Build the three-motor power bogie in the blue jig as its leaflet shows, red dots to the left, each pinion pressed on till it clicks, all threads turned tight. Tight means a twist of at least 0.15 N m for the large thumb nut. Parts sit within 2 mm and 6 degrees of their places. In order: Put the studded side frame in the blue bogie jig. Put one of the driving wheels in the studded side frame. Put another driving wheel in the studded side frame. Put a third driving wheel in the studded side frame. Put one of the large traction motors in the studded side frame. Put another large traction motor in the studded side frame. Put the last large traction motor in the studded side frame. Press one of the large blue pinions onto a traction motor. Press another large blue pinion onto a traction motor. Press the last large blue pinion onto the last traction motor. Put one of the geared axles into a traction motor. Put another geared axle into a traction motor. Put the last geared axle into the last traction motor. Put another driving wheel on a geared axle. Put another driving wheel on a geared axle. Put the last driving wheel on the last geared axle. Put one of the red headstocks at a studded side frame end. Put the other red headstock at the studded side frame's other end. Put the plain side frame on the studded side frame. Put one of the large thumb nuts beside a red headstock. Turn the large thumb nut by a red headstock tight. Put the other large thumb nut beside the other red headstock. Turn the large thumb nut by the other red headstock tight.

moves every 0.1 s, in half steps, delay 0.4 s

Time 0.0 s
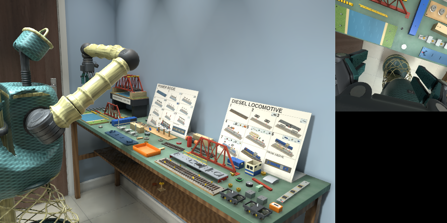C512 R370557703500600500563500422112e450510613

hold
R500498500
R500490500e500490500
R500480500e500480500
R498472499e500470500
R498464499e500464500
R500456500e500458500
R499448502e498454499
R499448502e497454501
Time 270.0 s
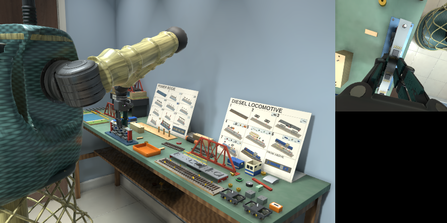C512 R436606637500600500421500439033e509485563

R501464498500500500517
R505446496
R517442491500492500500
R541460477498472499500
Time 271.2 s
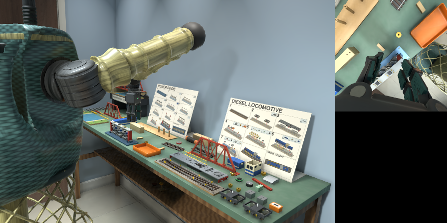C512 R460593625500600501477501403050e530483542

R516566493
R505556499
R500534500
R498514499
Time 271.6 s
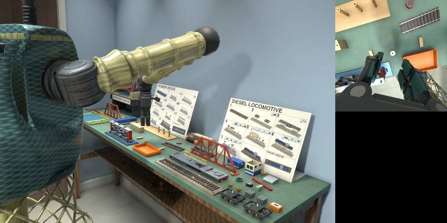C512 R473600619500600501514501401050e539489532

hold
hold
hold
hold
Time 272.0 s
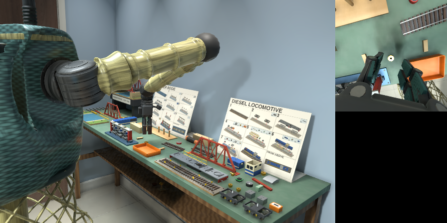C512 R474608618500600500514500401050e539493534

R498516499500500500477
R496536500
R497554501
R499562502
R500550500
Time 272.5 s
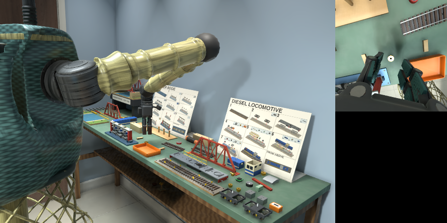C512 R474609618500600500514500401044e539493534

R498530499
R498514499
hold
R500502500
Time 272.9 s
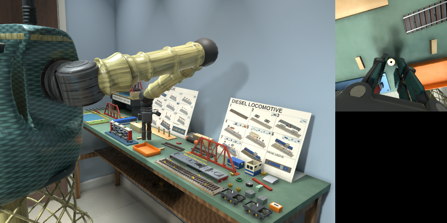C512 R474620618500600500514500401027e538500538

R500500500500500500484
hold
hold
hold
